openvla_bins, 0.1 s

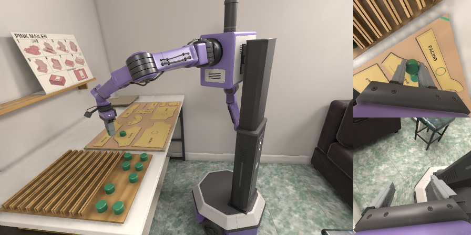R 609 255 1337, 47 86 -17, -61 18 -78, 94. L -348 74 894, 8 91 41, -67 -26 70, 33. Base. Camera 1286, -7 -91 -41

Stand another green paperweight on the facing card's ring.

128 128 128 128 128 128 255 121 125 142 128 128 128 0 128 128 128
